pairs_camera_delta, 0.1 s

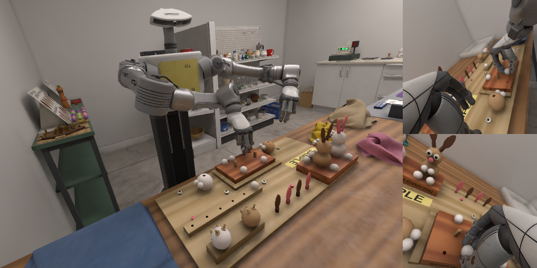R 175 58 764, 10 92 37, 23 34 -91, 16, tips 16 33 135, 25 64 135, 6 66 136, -11 47 60. L 364 -72 853, -13 96 25, 19 -22 96, 44, tips 14 -21 134, 26 -81 135, 7 -81 135, -11 -43 72. Base. Camera 441, -9 -91 -39

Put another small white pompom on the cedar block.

R: position x=+0 y=+3 z=+1 grip=-15 thumb thumb_x=-2 thumb_y=+11 thumb_z=-3 index index_x=-1 index_y=-4 index_z=-1 middle middle_x=+0 middle_y=-7 middle_z=-3 ring ring_x=+0 ring_y=+0 ring_z=+0 | L: position x=+0 y=+0 z=+0 grip=+1 thumb thumb_x=+0 thumb_y=+0 thumb_z=+0 index index_x=+0 index_y=+0 index_z=+0 middle middle_x=+0 middle_y=+0 middle_z=+0 ring ring_x=+0 ring_y=-1 ring_z=+0 | base forward=+0 left=+0 turn_left=+0.0
